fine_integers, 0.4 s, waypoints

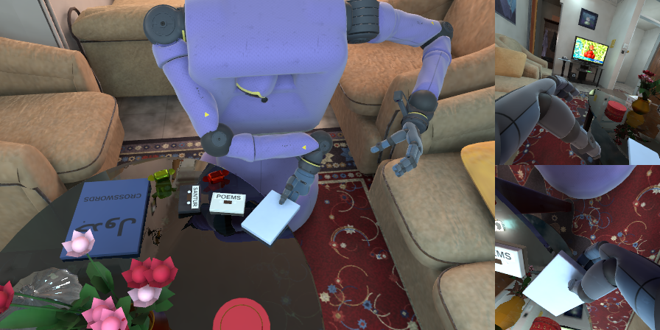R 458 32 14, 72 -66 -24, -18 15 -97, 9, tips 17 30 104, 26 55 106, 7 55 106. L 486 278 201, 28 -81 -52, -96 -19 -23, 83, tips 17 11 104, 26 -92 107, 7 -92 107. Camera 1065 -105 814, -69 4 -72, 8 100 -2
45759,3227,1406,-8705,19580,-15451,883,1729,3031,10364,2632,5472,10556,718,5475,10557,48642,27839,20084,17550,-16411,11942,8260,1677,1079,10424,2632,-9177,10656,718,-9177,10656

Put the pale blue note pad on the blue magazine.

45828,2923,4940,-8640,19632,-15404,0,2122,5742,9032,2632,3340,9411,718,4343,10112,48650,27811,20108,17455,-16521,11977,8260,1674,1077,10424,2632,-9174,10657,718,-9174,10657
